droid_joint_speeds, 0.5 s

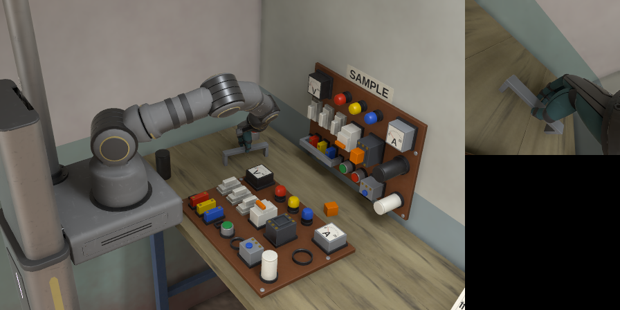R joints 23 69 45 80 -9 34 -78, 534 166 48, 0 0 -100, 18 98 0, 14, tips 13 25 104, 18 52 105, 3 52 105. Torso joints 594. Base. Camera -361 -1138 1081, 45 70 -56, 84 -54 0

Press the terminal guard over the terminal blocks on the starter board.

[0.14, -0.14, 0.13, 0.09, -0.03, 0.30, -0.19, 0.99, 0.000, 0.000, 0.000, 0.000, 0.000, 0.000, 0.000, 0.000, 0.000, 0.000, 0.000, 0.000, 0.000]
